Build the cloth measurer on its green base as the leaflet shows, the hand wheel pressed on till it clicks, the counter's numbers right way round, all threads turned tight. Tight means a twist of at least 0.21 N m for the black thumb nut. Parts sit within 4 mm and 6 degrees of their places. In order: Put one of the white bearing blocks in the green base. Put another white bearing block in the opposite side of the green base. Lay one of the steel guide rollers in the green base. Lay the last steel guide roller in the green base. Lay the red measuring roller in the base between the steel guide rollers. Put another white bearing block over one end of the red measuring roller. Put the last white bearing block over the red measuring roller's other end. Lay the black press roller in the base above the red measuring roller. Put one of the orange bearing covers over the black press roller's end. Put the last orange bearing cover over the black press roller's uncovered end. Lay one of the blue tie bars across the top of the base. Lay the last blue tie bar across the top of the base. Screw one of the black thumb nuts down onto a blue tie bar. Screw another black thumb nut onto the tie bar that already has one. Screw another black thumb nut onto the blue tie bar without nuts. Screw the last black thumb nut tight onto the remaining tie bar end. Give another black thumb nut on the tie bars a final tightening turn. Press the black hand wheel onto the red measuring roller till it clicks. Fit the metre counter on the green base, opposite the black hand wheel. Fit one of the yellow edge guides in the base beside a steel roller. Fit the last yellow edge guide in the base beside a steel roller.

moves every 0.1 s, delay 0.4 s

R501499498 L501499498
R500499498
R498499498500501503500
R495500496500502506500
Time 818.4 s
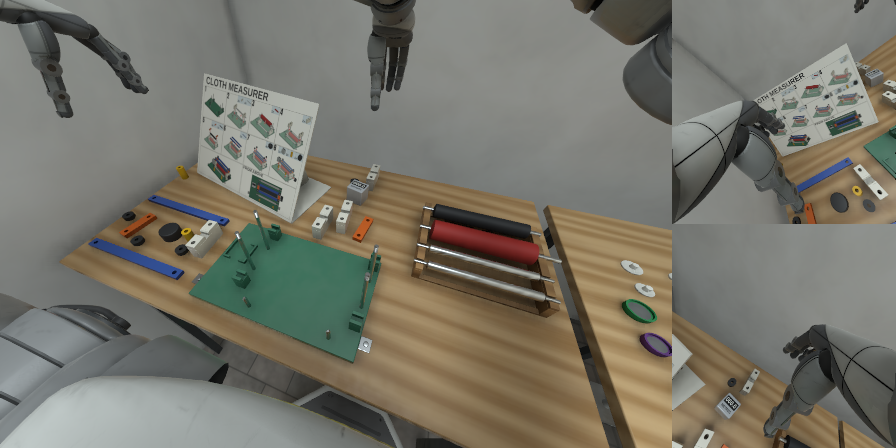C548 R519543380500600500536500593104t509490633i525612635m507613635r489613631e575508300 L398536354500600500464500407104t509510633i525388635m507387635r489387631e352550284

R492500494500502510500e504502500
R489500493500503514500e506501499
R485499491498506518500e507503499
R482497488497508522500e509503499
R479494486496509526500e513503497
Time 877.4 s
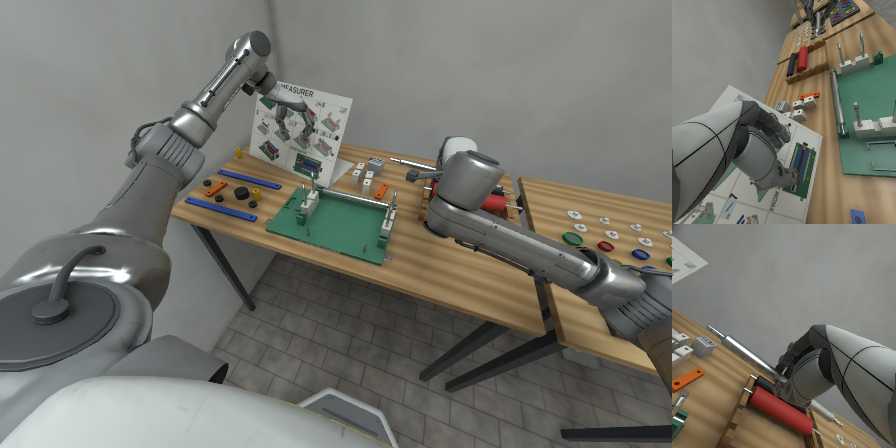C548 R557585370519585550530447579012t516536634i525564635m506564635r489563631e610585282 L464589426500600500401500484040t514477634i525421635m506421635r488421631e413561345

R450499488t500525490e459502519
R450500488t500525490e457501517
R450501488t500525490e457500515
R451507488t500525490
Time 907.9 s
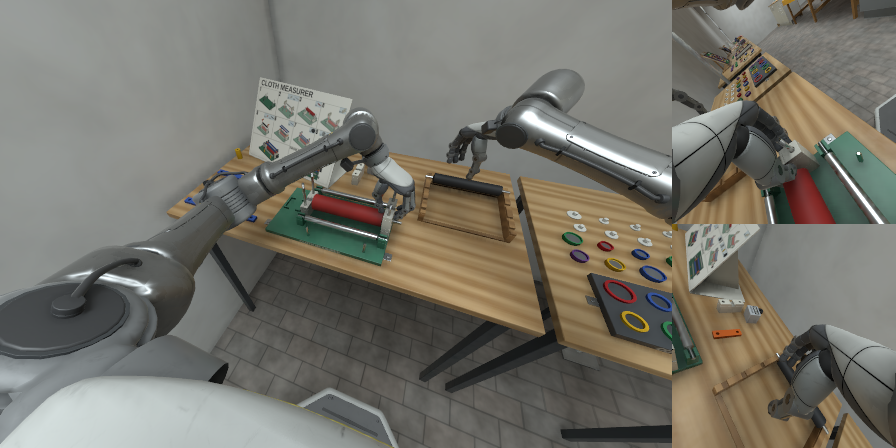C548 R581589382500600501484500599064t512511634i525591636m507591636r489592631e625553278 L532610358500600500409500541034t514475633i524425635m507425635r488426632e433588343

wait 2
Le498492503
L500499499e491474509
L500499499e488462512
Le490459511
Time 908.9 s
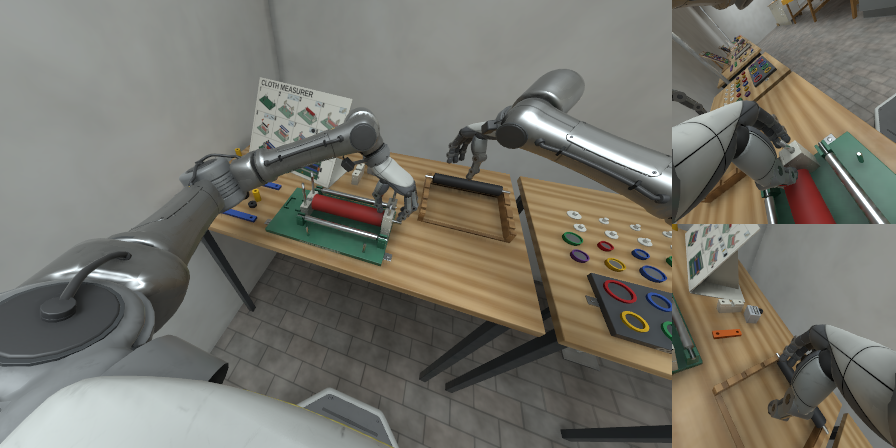C548 R581589382500600500484500599064t512511634i525591636m507591636r489592631e625553278 L532610358499600500409499541040t514477634i524421636m507421636r488421632e428573347

hold
hold
hold
L500484499
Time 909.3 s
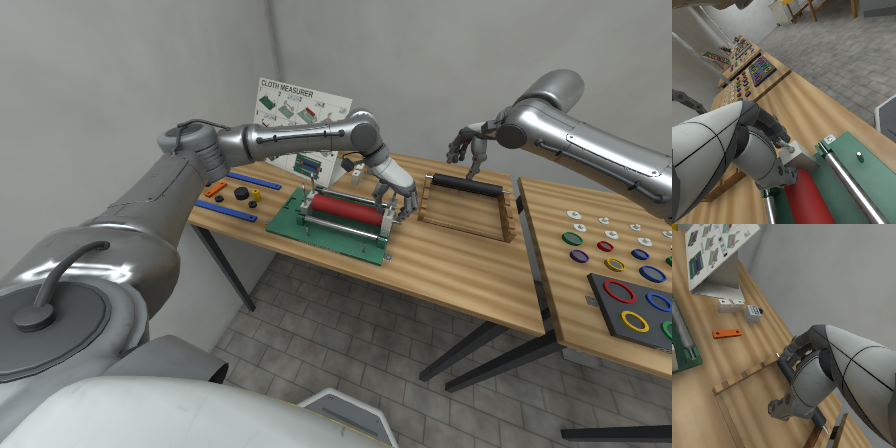C548 R581590382500600501484500599064t512511634i525591636m507591636r489592631e625553278 L532610359500600500409499541040t514477634i524421636m507421636r488421632e426559349

L500467499
L499457498e502477502
L499455498e504475502
L499462499e505480502
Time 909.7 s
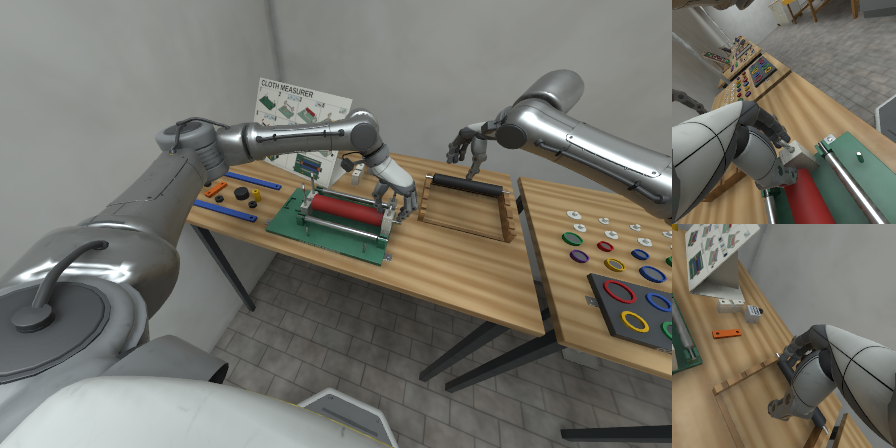C548 R581590382500600500484500599064t512511634i525591636m507591636r489592631e625553278 L532608358500600500409500541040t514477634i524421636m507421636r488421632e426558349

L500473499
L500485499
hold
hold
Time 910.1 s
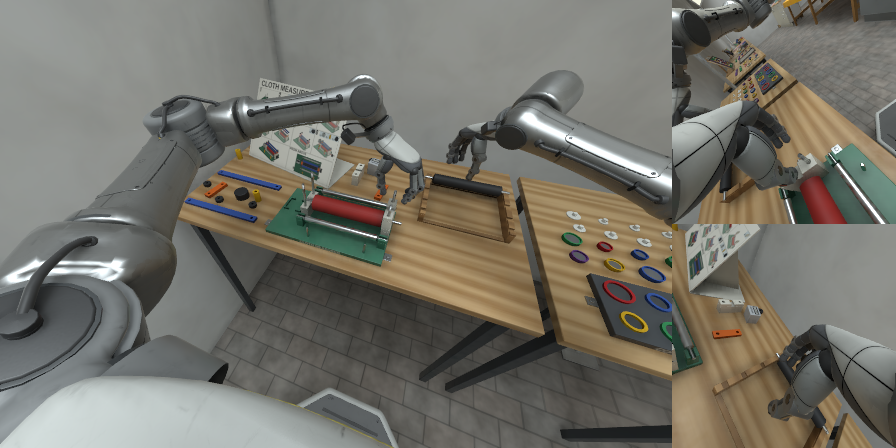C548 R581589382500600501484499599064t512511634i525591636m507591636r489592631e625553278 L532590359500600501409500541040t514477634i524421636m507421636r488421632e426548350

hold
Lt500501500i500499500
Lt499508502i501491502m500495501r500506497
Lt497519501i501479502m500484501r499521485
Lt496527499i501472499m500473500r500533464
Lt496524497m500473499r501528451
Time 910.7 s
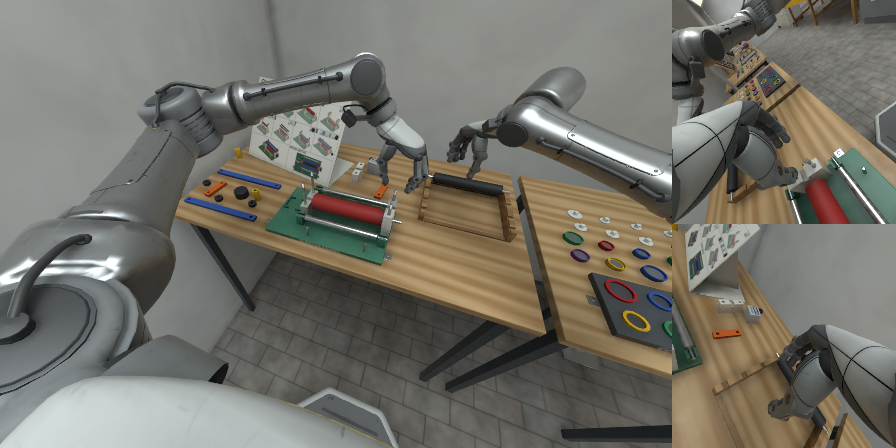C548 R581589382500600501484500599064t512511634i525591636m507591636r489592631e625552278 L532586358500600500409500541040t514477634i524421636m507421636r488421632e427546350

Li500488497r502512459
Li500495499
Lr500499492
hold
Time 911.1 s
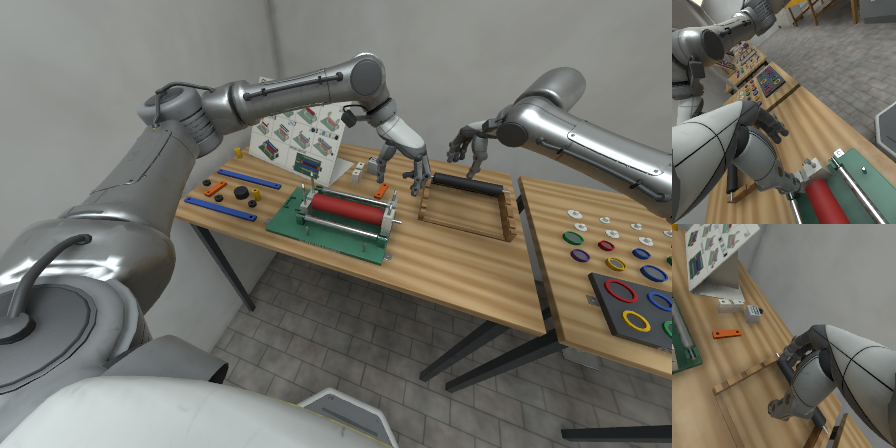C548 R581589382500600500484500599064t512511634i525591636m507591636r489592631e625552278 L532586358500600500409500541087t510500635i526395637m507399637r488451604e426546350

L499500504500497500500t500499501i500502501m500501500r500500499
L497503512500492500500
L495505519500488500500
L494506524500485500500
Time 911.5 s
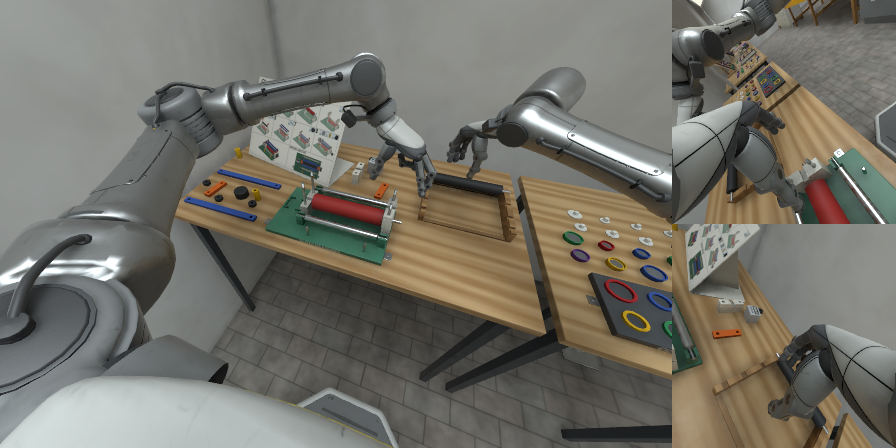C548 R581589382500600500484500599064t512511634i525591636m507591636r489592631e625552278 L532586358500600500409500541104t509510633i526387635m507388636r489457572e426546350

L494507526500482500500
L494508527501482500500
L494507527501482500500
L494507527501482499500
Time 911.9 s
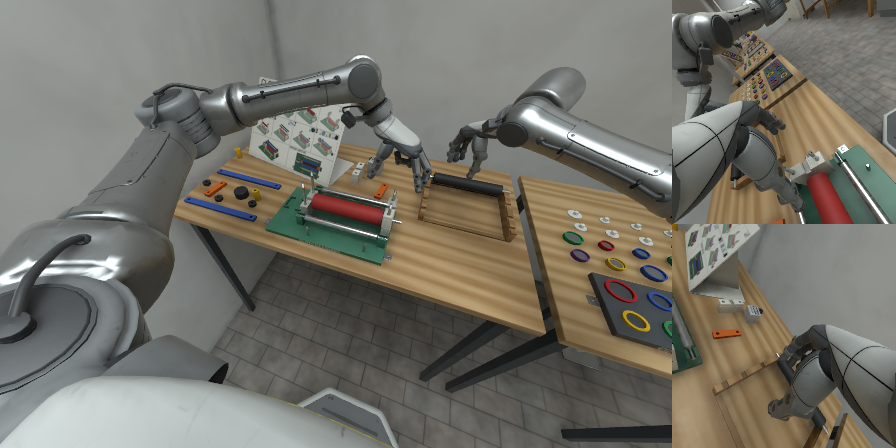C548 R581589382500600501484500599064t512511634i525591636m507591636r489592631e625552278 L531587365499600500404499529103t509509634i526389635m507389636r489457572e424547349

L494507527501482499500e498501500
L494507527501482500500
L494507527501482500500
L494508526500482500500
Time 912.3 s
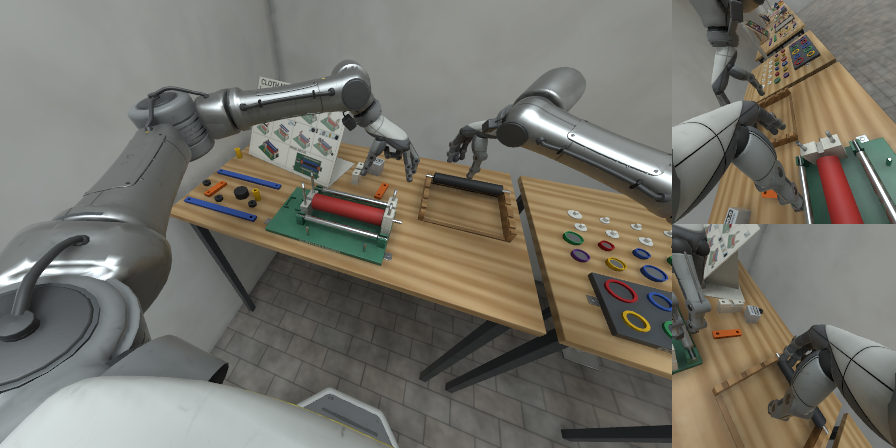C548 R581589382500600501484500599064t512511634i525591636m507591636r489592631e625552278 L528591377499600499400499501103t509508634i526389635m507389636r489457572e421548349

L494507527500482500500
L495508527501482500500
L495508526501482500500
L495507527501482500500
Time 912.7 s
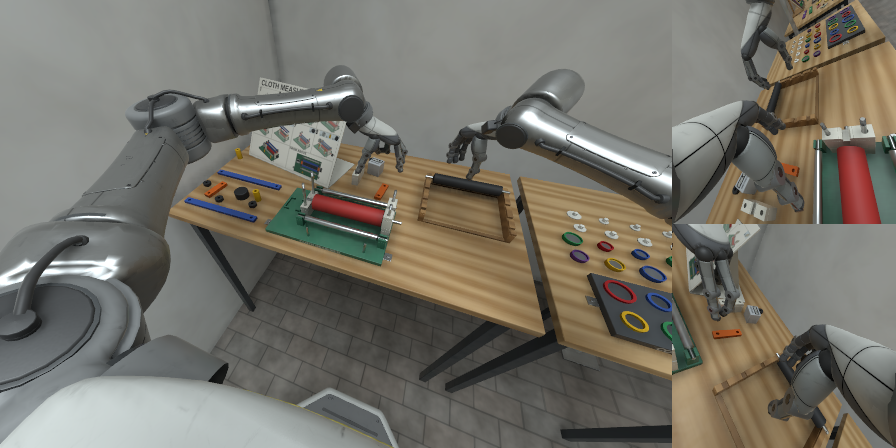C548 R581589382500600501484500599064t512511634i525591636m507591636r489592631e625553278 L526595390500600499403500474103t509508634i526389635m507389636r489457572e421549349

L494507527501482500500
L494507527501482500500
L495507527501482500500
L495507527501482500500
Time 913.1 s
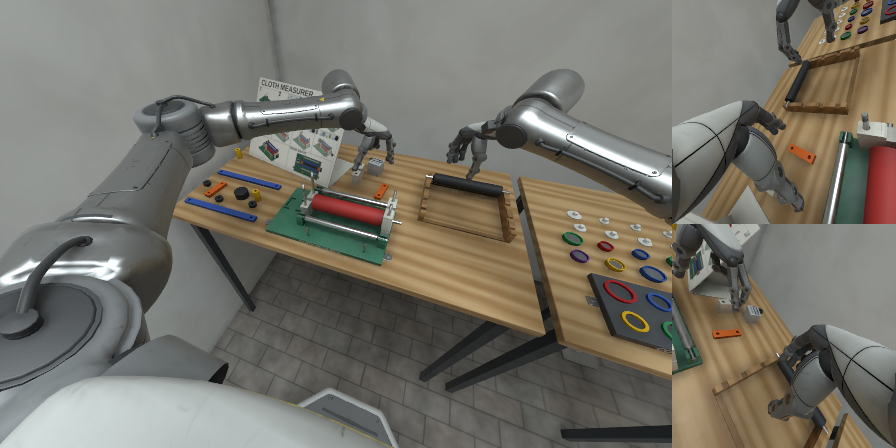C548 R581589382500600501484500599064t512511634i525591636m507591636r489592631e625553278 L523599402500600499414499449103t509508634i526389635m507389636r489457572e423551349

L495507526501482500500
L494507526501482500500e521504504
L495507526501482500500
L495506526501482500500
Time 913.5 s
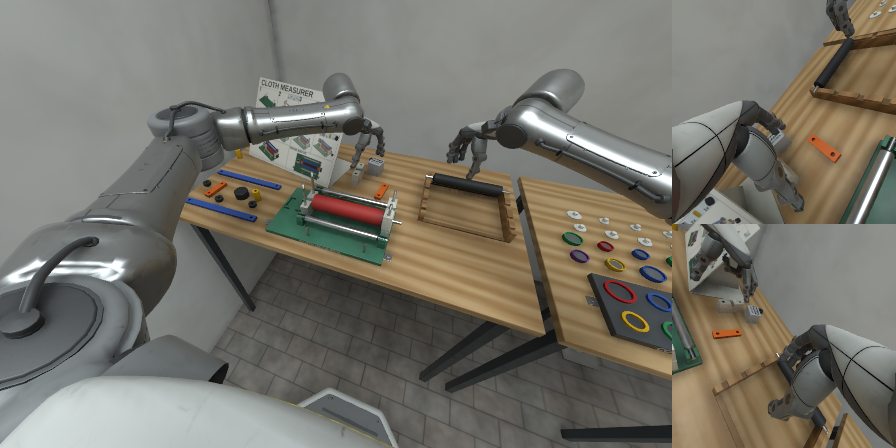C548 R581589382500600501484500599064t512511634i525591636m507591636r489592631e625553278 L521602415500600499431499428103t509508634i526389635m507389636r489457572e428554350

L496509520501486501500
L498514511501492501500
L499513504501496500500
hold
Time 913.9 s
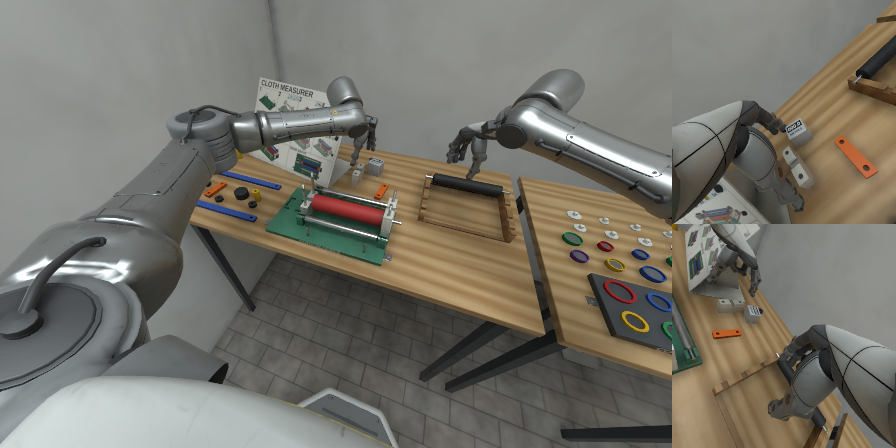C548 R581590382500600501484500599064t512511634i525591636m507591636r489592631e625553278 L518606427501600499453500412103t509508634i526389635m507389636r489457572e435556351

hold
hold
hold
L498510497
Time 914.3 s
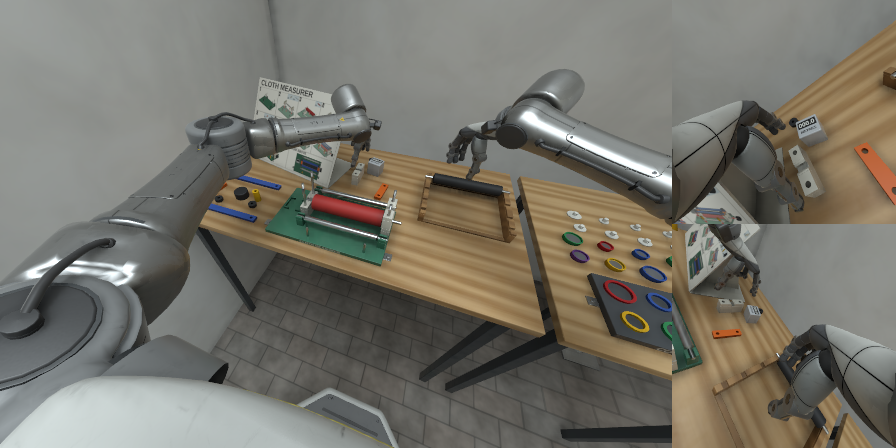C548 R581590382500600500484500599064t512511634i525591636m507591636r489592631e625553278 L517611432500600500463500407103t509508634i526389635m507389636r489457572e439559350

L496520495
L496524495
L498521497
L499518497
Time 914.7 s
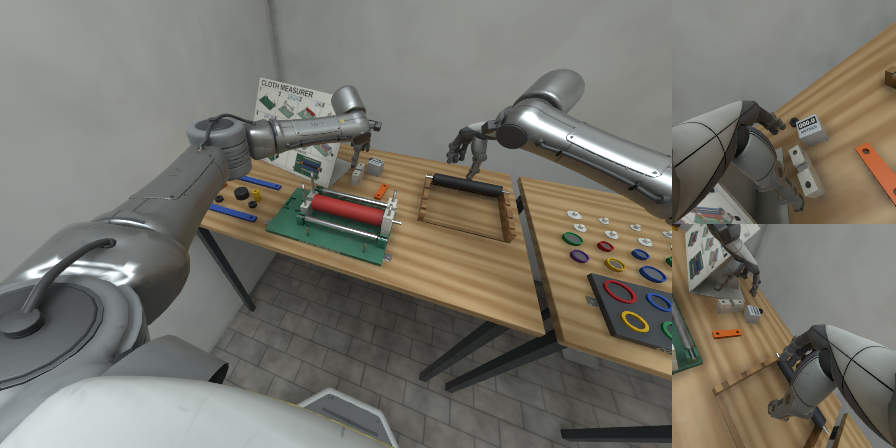C548 R581589382500600501484500599064t512511634i525591636m507591636r489592631e625553278 L517612432500600500463500407103t509508634i526389635m507389636r489457572e438560350

L500514498e506506499
L500508499
hold
L500499498
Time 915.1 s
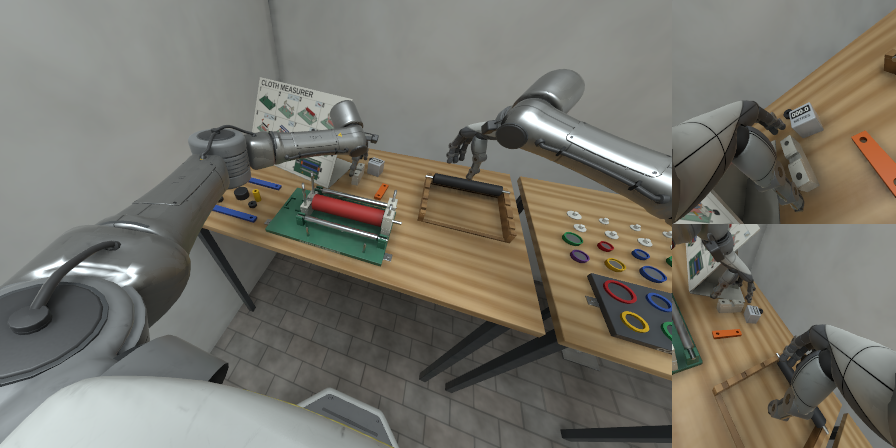C548 R581590382500600500484500599064t512511634i525591636m507591636r489592631e625553278 L516622431500600500463500407103t509508634i526389635m507389636r489457572e437565349

Lt500498500i500501500m500501500
Lt501495500i500504500m500504500
Lt501495500i500505500
Lt501496500i500504500m500504500
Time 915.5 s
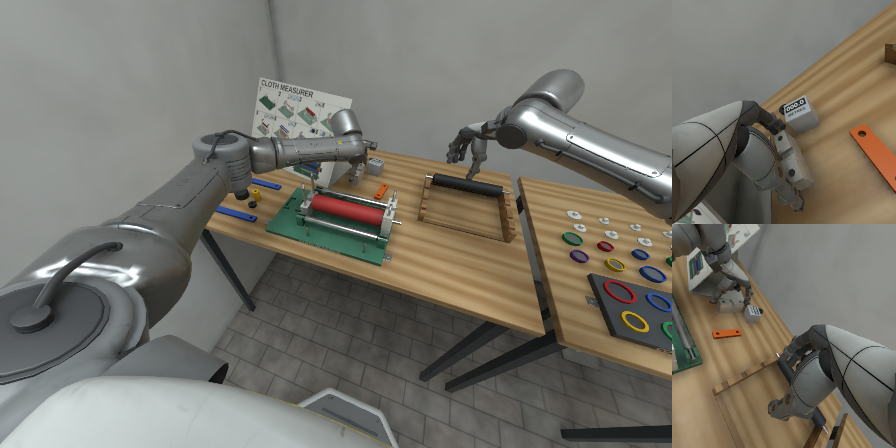C548 R581590382500600500484500599064t512511634i525591636m507591636r489592631e625553278 L516625431500600500463500407103t509508634i526389635m507389636r489457572e438566349

Lt501495500i500504500m500504500
Lt501495500i500504500m500504500
Lt501495500i500504500m500504500
Lt501495500i500504500m500504500
